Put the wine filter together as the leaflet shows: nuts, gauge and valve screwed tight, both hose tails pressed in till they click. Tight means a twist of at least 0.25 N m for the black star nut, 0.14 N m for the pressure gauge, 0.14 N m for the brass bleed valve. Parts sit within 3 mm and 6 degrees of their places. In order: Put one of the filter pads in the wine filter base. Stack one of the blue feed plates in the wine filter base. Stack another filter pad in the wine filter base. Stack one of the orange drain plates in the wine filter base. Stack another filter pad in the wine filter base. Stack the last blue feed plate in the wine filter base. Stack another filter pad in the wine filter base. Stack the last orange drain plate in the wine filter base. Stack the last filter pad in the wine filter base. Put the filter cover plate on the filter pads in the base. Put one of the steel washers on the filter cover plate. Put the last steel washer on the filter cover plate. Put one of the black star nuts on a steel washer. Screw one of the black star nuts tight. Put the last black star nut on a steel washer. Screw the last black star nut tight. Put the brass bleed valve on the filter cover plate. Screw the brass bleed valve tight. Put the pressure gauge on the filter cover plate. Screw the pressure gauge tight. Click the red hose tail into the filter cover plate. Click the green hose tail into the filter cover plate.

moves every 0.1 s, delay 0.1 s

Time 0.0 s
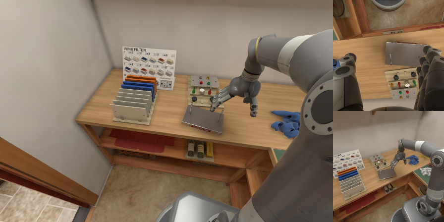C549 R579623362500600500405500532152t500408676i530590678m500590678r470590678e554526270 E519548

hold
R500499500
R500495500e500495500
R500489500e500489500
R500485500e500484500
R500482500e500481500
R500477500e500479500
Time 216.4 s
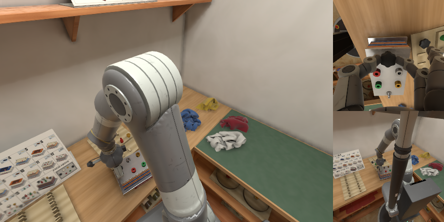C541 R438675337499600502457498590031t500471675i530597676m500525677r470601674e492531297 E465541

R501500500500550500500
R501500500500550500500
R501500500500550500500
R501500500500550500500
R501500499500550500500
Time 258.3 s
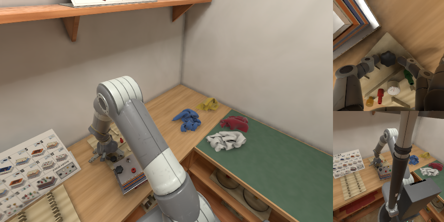C541 R416703367498600500400498501044t500465676i530625657m500532678r470624657e468558329 E465541

hold
hold
Rt500508500m500491500
Rt500502500m500496499
Rt500508498i500498502m500487496r500496503
Rt500502500i500500499m500496499r500500499
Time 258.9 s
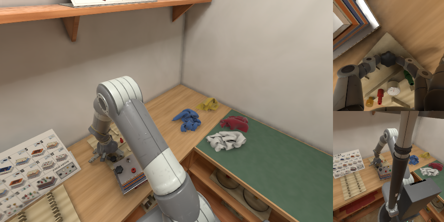C541 R416703367498600500400498501036t500469676i530625657m500528678r470624657e468558329 E465541

Rt500510498i500498502m500486497r500497503
Rt500517495i500495504m500476492r500494505
Rt500520493i500493506m500471488
Ri500491507r500492506
R500499500t500520493i500492506m500470488r500492506
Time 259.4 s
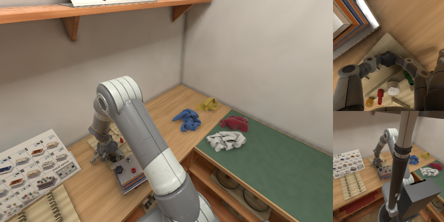C541 R416703367498600500400498501031t500471675i530617664m500525677r470617664e468558329 E465541

R500496500i500493505r500492505
R500493500i500494504r500492505
R501491500i500495503r500492505
R501488500r500492505
R500485500i500496502r500492505
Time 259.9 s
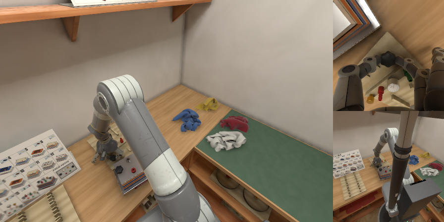C541 R416700367498600500400498501031t500471675i530607671m500525677r470605671e469557328 E465541

R501478500499498500500i500496502
R503469499499495500500i500496502
R511463499500489500500i500495502r500499500
R522461498500479499500
R531463498500475499500i500495502
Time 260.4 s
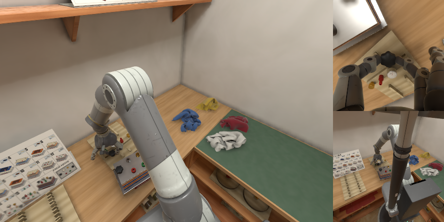C541 R419684367498600500401498487031t500471675i530600674m500525677r470598675e477549324 E465541

R537467498500476500500i500495502r500498501
R540470497500477500500
R542472497499479499500
R544475497499480499500
R545477497500480499500
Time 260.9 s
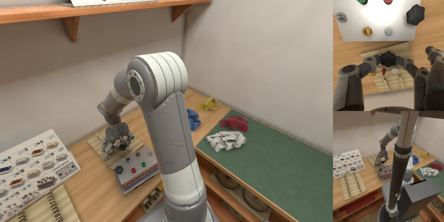C541 R441666366498600500416498445031t500471675i530595676m500525677r470596676e496536314 E465541

R545479496499480499500
R546481497499480499500
R548485497499479499500
R549490497499477499500
R540502497499479499500
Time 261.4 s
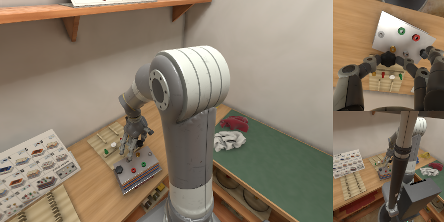C541 R464657364498600499441498419031t500471675i530595676m500525677r470596676e509529298 E465541

R525517498500484499500
R512520500500490499500
R504510500
R501502500500499500500
hold
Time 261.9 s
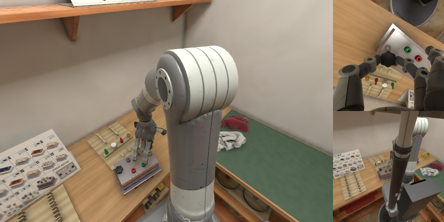C541 R476662363499600499464498407031t500471675i530594676m500525677r470596676e511528297 E465541

hold
R500509500
R500519500
R500520500
R500515500
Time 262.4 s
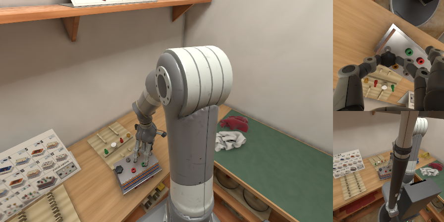C541 R476667363499600498464498407031t500471675i530594676m500525677r470596676e511529301 E465541

R500510499500500500500
R500507499
R500504501
R501503500
R500503499
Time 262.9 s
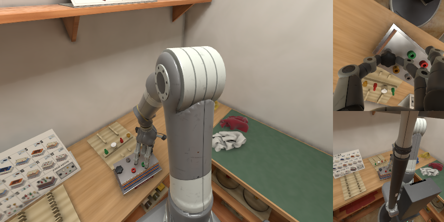C541 R476672363499600498464498407031t500471675i530594676m500525677r470596676e510531305 E465541

R500503500
R500504500
R500505500
R500505500
R500504500
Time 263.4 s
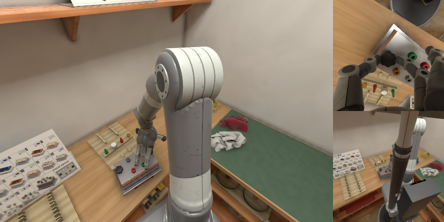C541 R476674363499600498464498407031t500471675i530594676m500525677r470596676e510531307 E465541

R500503500
hold
hold
R500500500500522500500
R500500500500543500500
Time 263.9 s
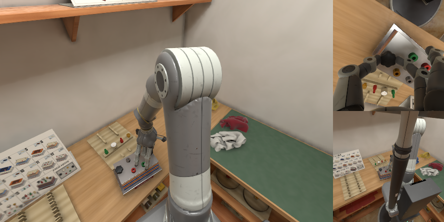C541 R476675363499600498460498408031t500471675i530594676m500525677r470596676e510532308 E465541

R500500500500550500500
R500500500500551500500
R500500500500550500500
R500500500500550500500
R500501500500549500500
